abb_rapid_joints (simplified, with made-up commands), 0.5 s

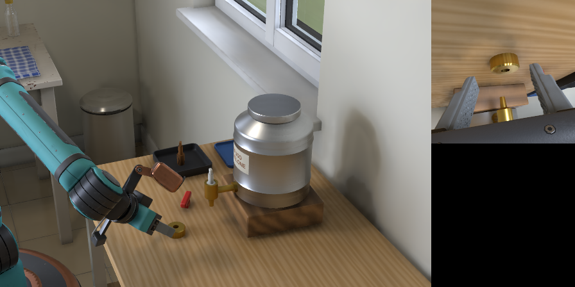R joints 40 -4 117 47 73 -107, 567 -222 900, 46 54 -71, -76 65 0, 60. Camera 767 -1520 1843, -5 87 -49, 100 5 -1
MoveAbsJ [40.2,-3.8,117.1,47.3,73.5,-107.1], v10, fine, tool0;
g_MoveTo 60.4;

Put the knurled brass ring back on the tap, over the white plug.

MoveAbsJ [37.1,-3.0,118.2,48.3,70.2,-106.5], v40, fine, tool0;
